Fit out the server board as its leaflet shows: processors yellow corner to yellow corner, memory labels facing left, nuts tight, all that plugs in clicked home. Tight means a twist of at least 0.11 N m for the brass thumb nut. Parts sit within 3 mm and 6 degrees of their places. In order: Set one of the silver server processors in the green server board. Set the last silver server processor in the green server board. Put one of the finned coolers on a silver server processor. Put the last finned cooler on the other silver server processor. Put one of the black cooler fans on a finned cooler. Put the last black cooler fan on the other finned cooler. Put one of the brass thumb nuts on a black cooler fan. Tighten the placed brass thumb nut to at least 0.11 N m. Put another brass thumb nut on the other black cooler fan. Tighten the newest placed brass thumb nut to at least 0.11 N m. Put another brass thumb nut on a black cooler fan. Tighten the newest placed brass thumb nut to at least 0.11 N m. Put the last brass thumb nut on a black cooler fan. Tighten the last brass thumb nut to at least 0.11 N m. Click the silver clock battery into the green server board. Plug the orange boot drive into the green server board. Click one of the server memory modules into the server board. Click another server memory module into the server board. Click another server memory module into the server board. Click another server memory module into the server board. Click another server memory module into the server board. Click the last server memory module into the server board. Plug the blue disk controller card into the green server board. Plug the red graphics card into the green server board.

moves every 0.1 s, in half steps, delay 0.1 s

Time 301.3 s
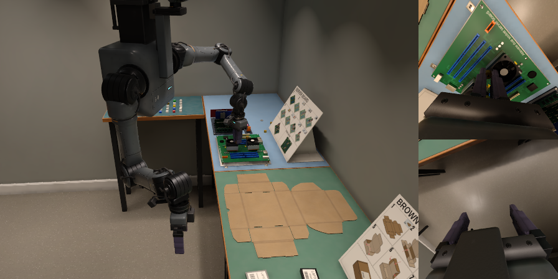C527 R472702472500600500496500400094e423679542 L531705656500600500446500584014e512606720

hold
hold
L500500500
hold
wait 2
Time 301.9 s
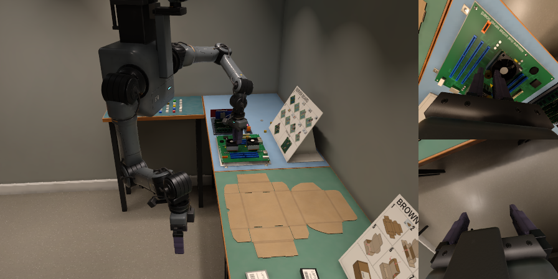C527 R472702472500600500496500400094e423679542 L531705656500600500449500586023e512606720

L500500500500454500500
L500500500500408500500
L500500500500392500500
L500500500500390500500
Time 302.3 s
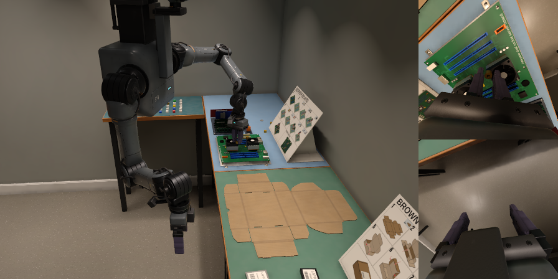C527 R472702472500600500496500400094e423679542 L531705656500600500411500546023e512607720

L500500500500390500500e500500500
L500500500500390500500
L500500500500390500500
L500502500500390500500
